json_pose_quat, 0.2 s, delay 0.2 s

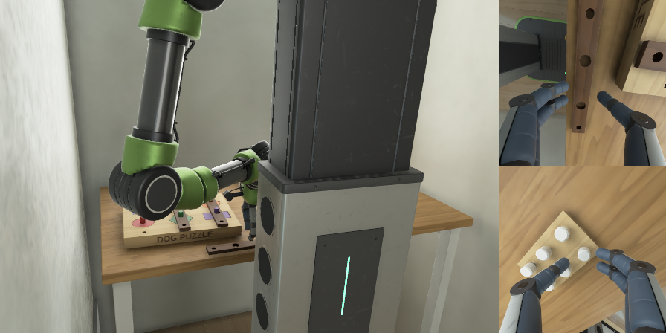R 501 -521 70, 1 0 -100, -60 -80 0, 39, tips 0 -28 145, 12 27 146, -12 27 147. L 278 12 50, 0 -1 -100, 100 3 0, 42, tips 0 30 146, 12 -29 147, -12 -29 147. Base. Camera -674 340 563, 90 -30 -31, -30 -95 4
{"right": {"position": [0.501, -0.521, 0.070], "rotation": [0.001, -0.949, 0.315, -0.003], "gripper": 0.039, "thumb": [0.000, -0.028, 0.145], "index": [0.012, 0.027, 0.146], "middle": [-0.012, 0.027, 0.147]}, "left": {"position": [0.278, 0.012, 0.050], "rotation": [0.001, 0.695, 0.719, -0.003], "gripper": 0.042, "thumb": [0.000, 0.030, 0.146], "index": [0.012, -0.029, 0.147], "middle": [-0.012, -0.029, 0.147]}, "base": [0.000, 0.000, 0.000]}

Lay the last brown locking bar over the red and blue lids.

{"right": {"gripper": 0.038, "middle": [-0.012, 0.028, 0.147]}, "left": {"position": [0.278, 0.011, 0.023], "rotation": [0.006, 0.694, 0.720, -0.006]}}
